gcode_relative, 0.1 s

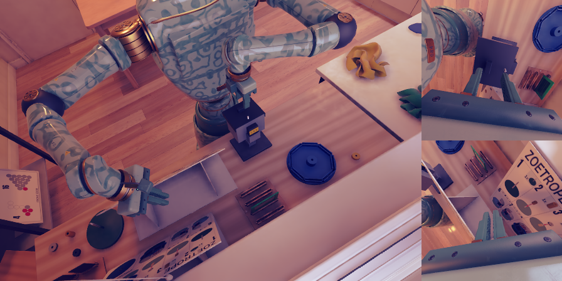R 516 -366 1026, 18 38 -91, 91 -41 0, 8. L 309 1 974, 0 0 -100, 100 1 0, 40. Base. Camera 777 -241 1609, -52 10 -85, 45 88 -17

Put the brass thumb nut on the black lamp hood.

T1 G91 G1 X-0.3 Y-1.4 Z1.3 A0.0 B0.0 C0.0 S8.8
T2 G91 G1 X-0.1 Y0.4 Z9.8
